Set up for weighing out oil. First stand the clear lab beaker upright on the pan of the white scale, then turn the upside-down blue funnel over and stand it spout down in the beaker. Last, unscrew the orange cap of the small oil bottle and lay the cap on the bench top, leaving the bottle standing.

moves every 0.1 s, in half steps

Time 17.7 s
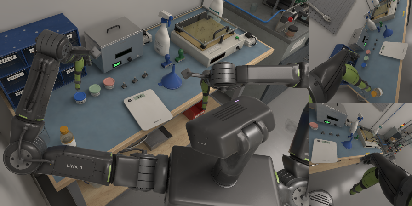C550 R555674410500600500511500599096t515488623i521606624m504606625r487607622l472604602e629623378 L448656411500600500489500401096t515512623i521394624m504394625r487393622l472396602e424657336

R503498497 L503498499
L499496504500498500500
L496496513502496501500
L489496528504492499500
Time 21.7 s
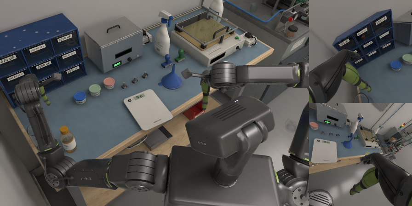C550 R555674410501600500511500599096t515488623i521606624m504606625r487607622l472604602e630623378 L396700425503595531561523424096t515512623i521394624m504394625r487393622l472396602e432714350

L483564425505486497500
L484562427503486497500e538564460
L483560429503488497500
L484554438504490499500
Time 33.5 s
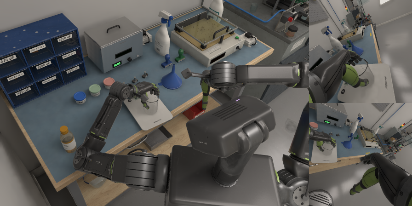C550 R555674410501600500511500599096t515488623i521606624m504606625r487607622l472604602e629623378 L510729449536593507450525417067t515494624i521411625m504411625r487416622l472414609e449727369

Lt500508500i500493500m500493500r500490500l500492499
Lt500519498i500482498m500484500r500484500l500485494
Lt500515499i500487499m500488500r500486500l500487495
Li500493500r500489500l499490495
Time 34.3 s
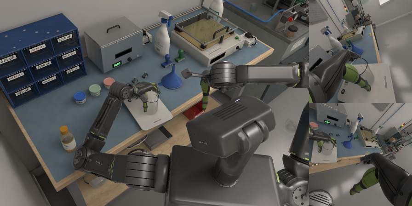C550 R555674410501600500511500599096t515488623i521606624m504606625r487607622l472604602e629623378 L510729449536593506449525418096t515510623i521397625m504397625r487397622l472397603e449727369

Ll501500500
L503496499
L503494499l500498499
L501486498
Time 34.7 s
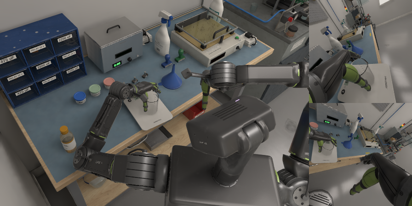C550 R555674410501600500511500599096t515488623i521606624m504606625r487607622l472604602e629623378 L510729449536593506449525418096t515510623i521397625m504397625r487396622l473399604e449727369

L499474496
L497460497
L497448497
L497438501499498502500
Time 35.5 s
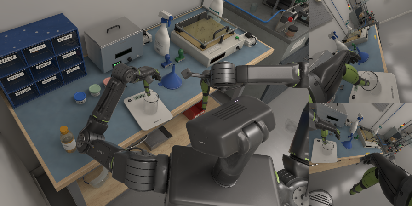C550 R555674410501600500511500599096t515488623i521606624m504606625r487607622l472604602e629623378 L512711456531595506454520414073t515496626i521409625m504408625r487407622l472407607e451717382

L546494578495480515500t500497498i500512500m500512500r500511500l500511502
L552500586494478517500t500492499i500511500m500511500r500511500l500509501
L552502591494476517500t500490500i500504500m500505500r500504500
L552504591494476517500t500495500i500502500m500503500r500504500l500503500
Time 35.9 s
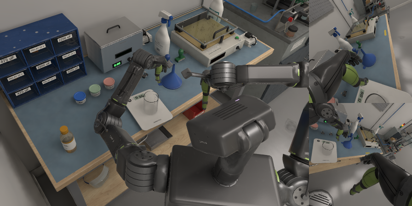C550 R555674410501600500511500599096t515488623i521606624m504606625r487607622l472604602e629623378 L522712475518598504466510406054t515489624i521419626m504420625r487418622l472416609e466710398

L550502590496476518500t500496500i500501500
L550502590496476518500t500497500i500504500m500502500
L549502588497476516500t500499500i500501500m501500500
L546502578498478514500t500499500
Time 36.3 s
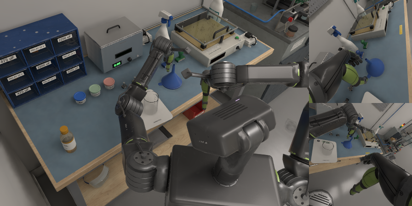C550 R555674410501600500511500599096t515488623i521606624m504606625r487607622l472604602e629623378 L533713495506600501482502402049t515486624i521422626m504421625r487420622l472418609e486698410

L536502562498482512500
L524500542499488508500
L513500523501494504500m499500500
L505500510
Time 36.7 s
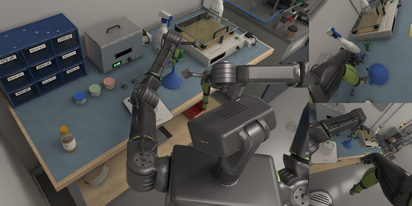C550 R555674410501600500511500599096t515488623i521606624m504606625r487607622l472604602e629623378 L538713503500600499489499401050t515486624i521421626m504420625r487420622l472418609e500687414

hold
hold
hold
hold
hold
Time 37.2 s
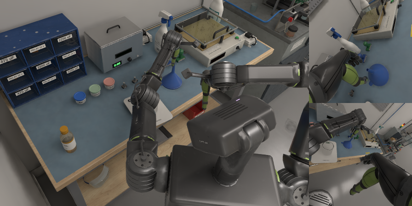C550 R555674410501600500511500599096t515488623i521606624m504606625r487607622l472604602e629623378 L538713503500600500489500401050t515486624i521421626m504420625r487420622l472418609e501687414

L499498496
hold
L499498496
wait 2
L504502495
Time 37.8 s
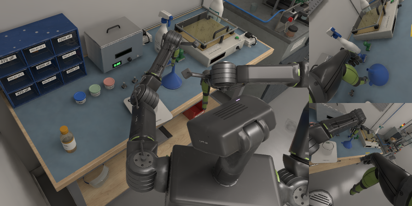C550 R555674410501600500511500599096t515488623i521606624m504606625r487607622l472604602e629623378 L537713503500600500489500401050t515486624i521421626m504420625r487420622l472418609e501688414

L508508494499498502500t500495500i500505500m500505500r500505500l500504500
L510520495
L512530496i500506500m500505500r500506499l500504500
L510538495502500501500t500499500i500501500m500501500l500504500
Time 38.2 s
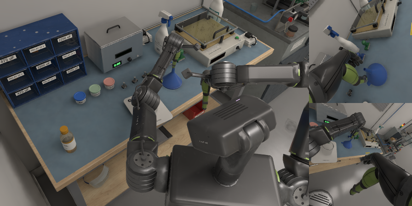C550 R555674410500600500511500599096t515488623i521606624m504606625r487607622l472604602e629623378 L539718503500600499490499401041t515481624i521426626m504425625r487425622l472422609e502690413

L508542496t500496500i500503500m500501500r500502500
L501544496t500498500i500501500m500502500
L501538496t500496499i500504499
L501526496t499500500i500501500m501500500
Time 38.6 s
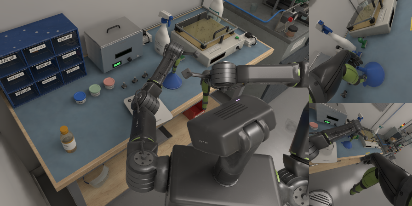C550 R555674410501600500511500599096t515488623i521606624m504606625r487607622l472604602e629623378 L540727503500600500490500401036t515479624i521428625m504427625r487427622l472425609e501696412

L501514498i500499500m500501500
L501506498t500501500i500498500
Li500499500m500501500
hold
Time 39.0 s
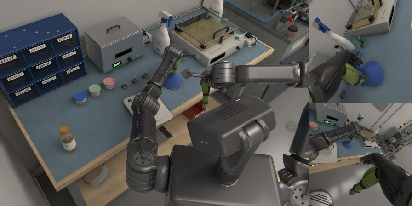C550 R555674410501600500511500599096t515488623i521606624m504606625r487607622l472604602e629623378 L540730503500600500490500401036t515479624i521427625m504428625r487427622l472425609e501697412

Lt500496500i500505500m500505500r500506500l500504500
L499496496
Li500505500m500505500r500506500l500505500
Lt500497500i500505500m500505500r500506500l500505500
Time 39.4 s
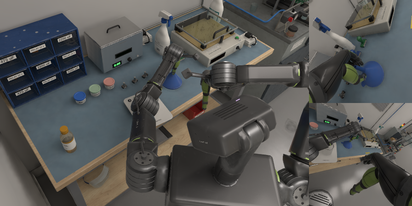C550 R555674410501600500511500599096t515488623i521606624m504606625r487607622l472604602e629623378 L540730503500600500490500401027t515475624i521433625m504433625r487433622l472430609e501697412

Lt500497500i500505500m500505500r500506500l500505500
Lt500497500i500505500m500505500r500506500l500506500
Lt500496500i500505500m500505500r500506500l500506500
Li500505500m500505500r500506500l500506500
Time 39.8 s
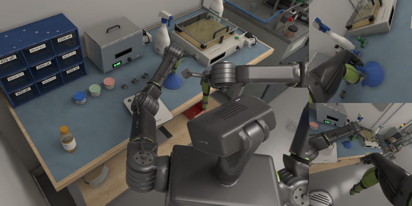C550 R555674410501600500511500599096t515488623i521606624m504606625r487607622l472604602e629623378 L540730503500600500490500401017t515471624i521439625m504439625r487441622l472437609e501697412

Lt500496500i500505500m500505500r500506500l500506500
Lt500496500i500505500m500505500r500506500l500506500
Lt500496500i500505500m500505500r500506500l501506500
Lt500498499i500502499m500501499r500503499
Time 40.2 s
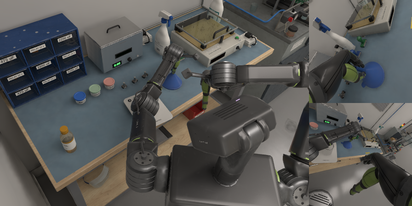C550 R555674410501600500511500599096t515488623i521606624m504606625r487607622l472604602e629623378 L540729503500600500490500401011t515470625i521443626m504444626r487448622l472444610e501697412

Lt500493498i500503498m500501498
Lt501488496i499505497m500502498
Lt501487497i499506498
Lt501490498m500504499l500501500
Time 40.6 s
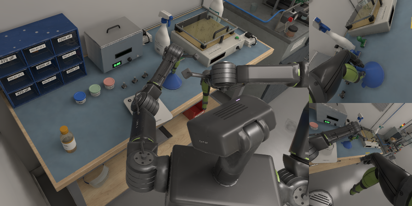C550 R555674410501600500511500599096t515488623i521606624m504606625r487607622l472604602e629623378 L540730503500600500490500401010t515467624i521442625m503443625r487448621l473446609e501697412

Lt500493499i500505499
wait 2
Lt500492497
Rt500497499i500504498m500502499
Rt500489495i500513494m500508496r500505498l500502499
Rt500481489i500517489m500516490r500513492l499508495
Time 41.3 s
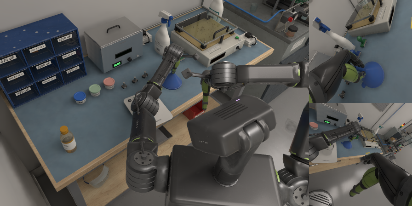C550 R555674410501600500511500599096t515482621i521611622m504611623r487609621l472605602e629623378 L540730503500600500490500401010t515468624i521443626m503443626r487448621l473447609e501697412

Rt500480486i500519487m500516489r500516489l499514489
Rt500486488i500515487m500516487r500516488l498516486
Rt499493492i500509491m500510491l499511489
Rt498497497r500509493
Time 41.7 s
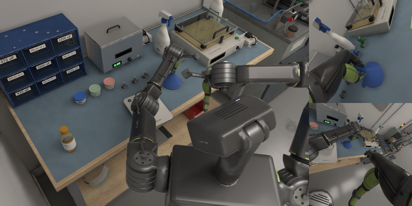C550 R555674410501600500511500599096t515464607i521629608m504629609r487627608l470621588e629623378 L540730503500600500490500401010t515468624i521443626m503443626r487448621l473447609e501697412

Rt500499498r500505496l499505494
R501498498t501500500r500501499l500503497 L501496496
R500496506501500503500t501505503i500497502m500498501 L501488496
R499492516502500507500t501501501i500500501m501500500 L501476498
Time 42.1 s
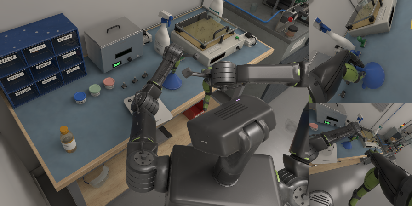C550 R555673412499600500511500599096t515466608i521628608m504629608r487629606l470624585e629623378 L540728502500600500490500401009t515468624i521443626m503443626r487448621l473447609e501697412

R495484534503498516500t500507505i500496503m500498501 L499464496498500493500
R494478551506496521500t500514509i500492505m500496502 L496458492496498488500
R491474566508496528500t500519511i499489506m500494503 L489456490492498480500
R489470578508496532500t500498499i500501500m500501500 L487458489490498473500
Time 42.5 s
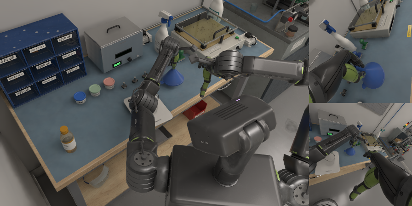C550 R552669424482598504509497600096t515480617i521620613m504625611r487629606l470624585e633628380 L539720501511599496491497400009t515468624i521443626m503443626r487448621l473447609e500693413

R487468584510496535500t500488493i500507497m500503500 L485464489489498469500
R488468587510498535500t500485491 L483468486488498467500
R487468584510498535500i500503498m500501500 L482472486487496464500
R487468584510496535500e508536521 L483472486487496464500
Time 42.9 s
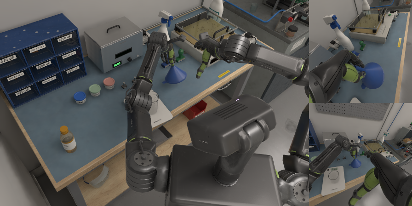C550 R548662444458590509507493600096t515466608i521628609m504629610r487629606l470624585e637636385 L536714499536593487492489401009t515468624i521443626m503443626r487448621l473447609e495693413

R487468584510496535500 L483472486488498467500
R489470585510496535500 L486472485488498467500
R489470585510496535500 L484474484487496464500
R488472582510498535500 L484472484487496464500
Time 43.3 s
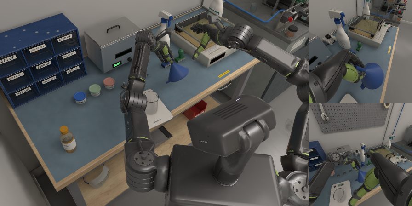C550 R545656463437577512506489599096t515466608i521628609m504628610r487629606l470624585e636644391 L533708496558579480490482402009t515468624i521443626m503443626r487448621l473447609e490693412

R487474572509498530500 L485472487488498467500
R490478558508498526500 L484474484488498467500
R491484539506498519500 L487472483488498465500
R497490522504500512500 L487474483487496464500
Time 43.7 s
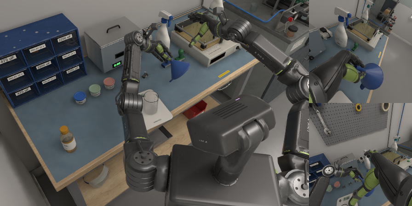C550 R543652474426566514506485599096t515466608i521628609m504628610r487629606l470624585e632650395 L531702494575562475487477404009t515468624i521443626m503443626r487448621l473447609e487695411

R499492508 L487474483487496464500
L487474483488498465500
R501498496499500502500 L489474484488498465500
L490474484486498466500e487508494
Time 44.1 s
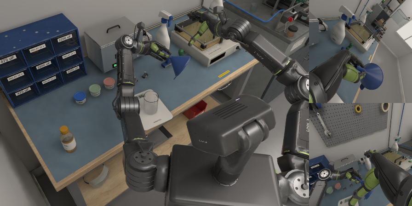C550 R542651476424564515507485599096t515466608i521628609m504628610r487629606l470624585e631651395 L528696491589537472482472406009t515468624i521443626m503443626r487448621l473447609e484698410

R503498497 L490476484486498466500
L488474486488498465500t500493499i499505498m501504498
L489474484488498465500
L491474482487498464500
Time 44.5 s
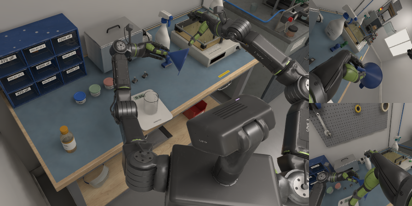C550 R542651476424563515507485599096t515466608i521628609m504628610r487629606l470624585e631651395 L525690488596507472475467409010t515469624i521444625m504444625r487448621l473447609e482703408

L493476483487498464500
L493474483488496465500
L493474483488496467500
L493474483486498466500t500491497
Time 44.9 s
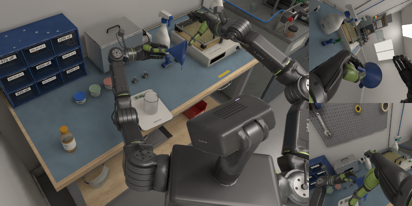C550 R542651476424563515507485599096t515466608i521628609m504628610r487629606l470624585e631651395 L523684486595483475470466411010t515469625i521444625m504444625r487448621l473447609e483710405

L493474483487498464500
L493476483488498465500t500490497
L495474482488498465500
L495474484488498465500
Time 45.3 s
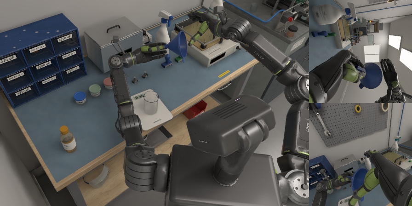C550 R542651476424563515507485599096t515466608i521628609m504628610r487629606l470624585e631651395 L520678483586453480462466414010t515468624i521443625m504443625r487448621l473447609e487718402

L495476484489498469500i500505498
L496480486490498473500e513524487
L499484489494500481500t500490497e503516490
L501490492496500488500e497508495
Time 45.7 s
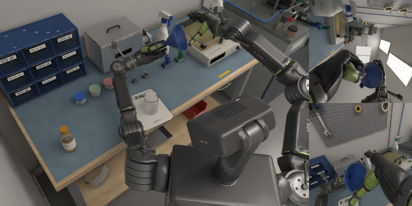C550 R542651476424563515507485599096t515466608i521628609m504628610r487629606l470624585e631651395 L518674481577438485457468416009t515468624i521444625m504443625r487448621l473447609e490724399

hold
L501496496501500498500
hold
hold
hold
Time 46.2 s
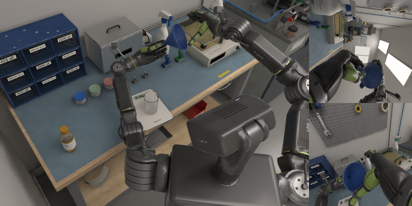C550 R542651476424563515507485599096t515466608i521628609m504628610r487629606l470624585e631651396 L518673481576436485456468416009t515468624i521444625m504443625r487448621l473447609e490725398

hold
R502496494
R504494493 L503496497
hold
hold
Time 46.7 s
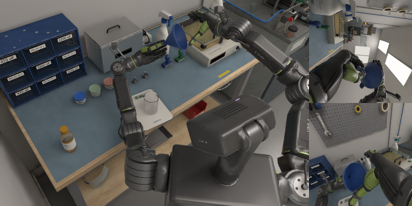C550 R543651475424563515507485599096t515466608i521628609m504628610r487629606l470624585e632651395 L518673481576436485456468416009t515468624i521444625m504443625r487448621l473447609e490724398

hold
R497502495502500501500
R496508494501500503500
R493516496503502505500
R489520496503502505500t500503503i500495504m500495504r500495504l501495505
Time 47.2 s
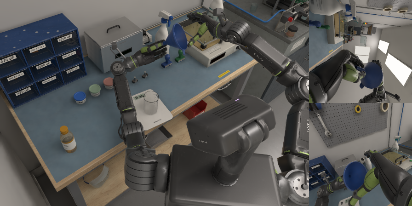C550 R541653475423562516508484598096t515466608i521628609m504628610r487629606l470624585e632652395 L518673481576436485456468416009t515468624i521444625m504443625r487448621l473447609e490724398

R480524498503502505500t500505505
R475526498503502505500i500495504m500495504r500495504l501496504
R477524501t500504503i500496503m500496503r500496503l501498502
R480516502501500503500
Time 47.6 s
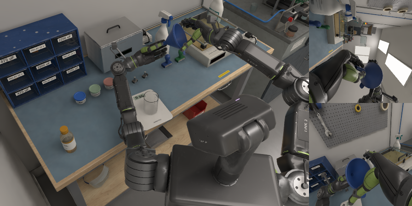C550 R536658476422559518509483598096t515470613i521622614m504623615r487623611l471619590e631655397 L518673481576436485456468416009t515468624i521444625m504443625r487448621l473447609e490724398

R487510500t500502501l501499502
R492506498t500499499
Rt500502501i500497501m500499500
Rt500499500i501500500m499500500
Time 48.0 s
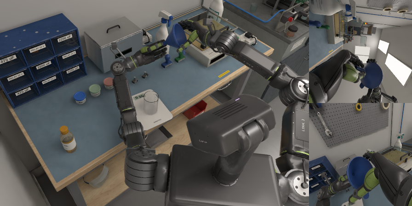C550 R534660476421559518509483598096t515472614i521619615m504621616r487621612l472618592e629656398 L518673481576436485456468416009t515468624i521444625m504443625r487448621l473447609e490724398

Rt500503502i500498501m500499500r500495504l500495504
Rt500501500i500498502m500496503r500496503l500496504
Rt500504503i500497503r500496503l500496504
Rt500504503i500497503m500496504r500495503l500496504
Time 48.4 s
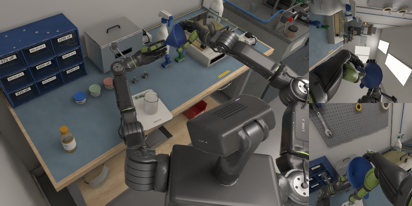C550 R534660476421559518509483598096t515475616i521617617m504617618r488617615l472613596e629656398 L518673481576436485456468416009t515468624i521444625m504443625r487448621l473447609e490724398

Rt500505503i500496503m500496503l500495504
Ri500494503m500496503r500496503l500496503
Rt500503501i500494503m500495503r500496503l500495503 Lt501490497
Rt500503501i500495503m500495503r500496503l500493505
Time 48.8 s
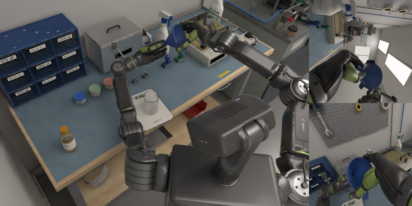C550 R534660476421559518509483598096t515480618i521611621m504612622r488612619l472607600e629656398 L518673481576436485456468416009t515468624i521444625m504443625r487448621l473447609e490724398

R501498496t500503502i500501500m500495503r500495503
Rt500503502m500495503r500494502l500497502
Rt500504503m500495502r500494501l500499501
Rt500505503m500494501r500494500l500499501
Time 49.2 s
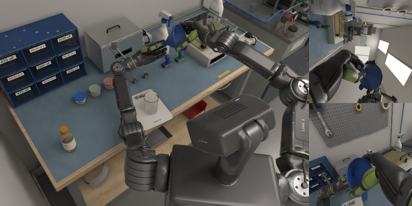C550 R534660476421559518509483598096t515483621i521613620m504607625r488605621l472603603e629656398 L518673481576436485456468416009t516467624i521443625m504443625r487448621l473447609e490724398

Rt500504502m500499500r500495500
Rt500507502i500495502m500499500r500499500
Rt500513503i500493503m500498501r500501500
Rt500516503i500491503m500496501
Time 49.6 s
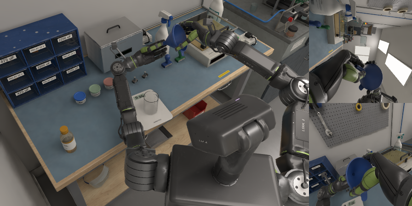C550 R534660476421559518509483598096t516485622i521610622m504606625r488605621l472602604e629656398 L518673481576436485456468416009t516467624i521443625m504443625r487448621l473447609e490724398

Ri500494502m500495501r500498501
Rt498511502i500493502r500495501
Rm500494501 Lt500490497i499507498m501506498
hold
Rt497509502m501494501
Lt500492498i499506498m500504498
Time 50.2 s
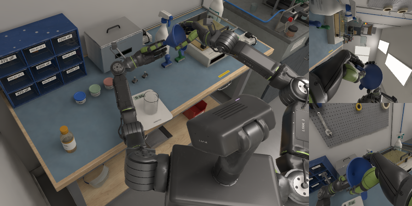C550 R534660476421559517509483598096t516488623i521609622m504605626r487603621l472602604e629656398 L518673481576436485457468416009t516467624i521443626m504443626r487448621l473447609e490724398

Lt500497499i500502499m500501499
Rm500496501r501498501 Lt500501500i500499500m500499500r500499500l500499500
Lt500503500i500497500m500497500r500496500l500496500
Lt500505500i500495500m500495500r500494500l500494500
Ri499496502r500496501 Lt500516500i500483499m500484499r500482500l500478500
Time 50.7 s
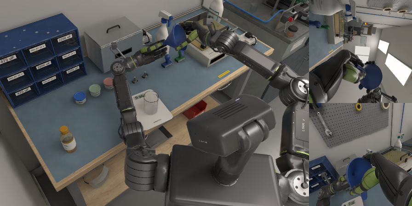C550 R534660476421559518509483598096t515487622i521608622m504605626r488604622l472602604e629656398 L518673481576436485456468416015t516470624i521439626m504439625r487445621l473443609e490724398

Lt499511501i500482499m500483500l500482500
Li500489500m500489500
Li500498500m500497500r500492500l500494499
Lm500501500
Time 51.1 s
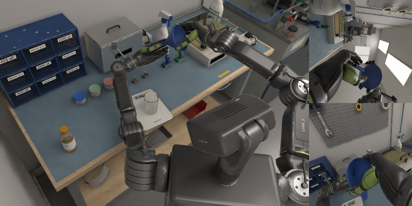C550 R534660476421559518509483598096t515487622i521610622m504605626r488603622l472602604e629656398 L518673481576436485456468416042t515481625i521423625m504424625r487430621l473426610e490724398

hold
hold
hold
R501498496 L499500497
R500500494501498498500 L494504498
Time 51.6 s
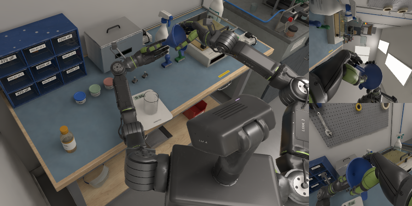C550 R534660476421559518509483598096t515487622i521610622m504605626r488603622l472602604e629656398 L518674481576436485456468416040t515481625i521425625m504425625r487425621l472423609e490724398

R495506490501494492500 L483512501
R489510484502490486500 L470520503
R480516477503486478500 L452522499499496502500
R474522470505482472500 L437518492499492504500t500506500i500495500m500495500r500494500l500494500
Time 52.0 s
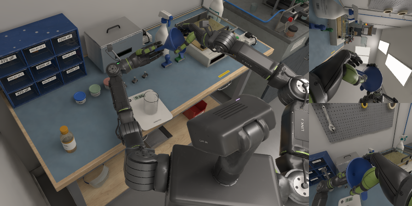C550 R532662474425564514503481598096t515487622i521610622m504605626r488603622l472602604e627655398 L513677482576436485457468416040t515481625i521425625m504425625r487425621l472423609e486724398

R471526467506480470500t499509502 L427502478496484505500t500518500i500483500m500483500r500482500l500483499
R471526467504480470500 L425484467496478507500t500521500i500479500m500479500r500479500l500481497
R471526465504480470500 L424466454494474511500
R471526465504478468500 L423456447494470513500
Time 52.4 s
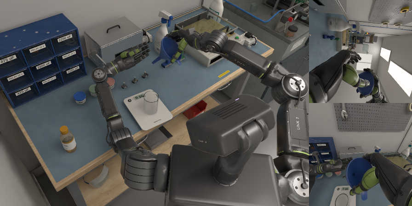C550 R525670467442581505481480596096t515487622i521610622m504605626r488603622l472602604e621653398 L495676476581441500473462411079t515500625i521405625m504406625r487405621l473405607e477729391

R471528467504478468500 L421450445492468510500
R469528467504480470500 L421450445492468510500
R470528469504480470500 L421450445494468513500
R471528467504478470500 L421450445494468513500
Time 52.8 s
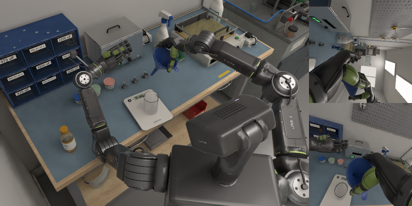C550 R519677460462593500462485591096t515487622i521610622m504605626r488603622l472602604e612652399 L477667466583449524499456410084t515503625i521404625m504404625r487404621l473405607e464731381

R471528467506478470500 L424452443494468511500
R471528467506480470500 L424454443494468513500
R471528467504480470500 L429466441491472516500e450482467
R473530468504482470500 L435480436490476518500e454484462
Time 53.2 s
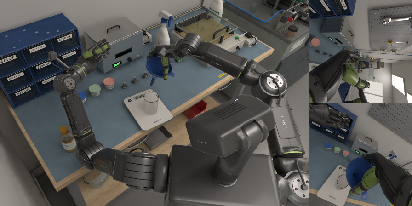C550 R513684453485599499445493583096t515487622i521610622m504605626r488603622l472602604e601651398 L459659455579460547525451416084t515503625i521404625m504404625r487404621l473405607e452727373

R478530472504484476500 L441500430491480522500e459492453
R484526478504488482500 L446516426489482526500
R492522487501492490500 L453530424486486529500
R496514492502496494500 L456536422484488530500
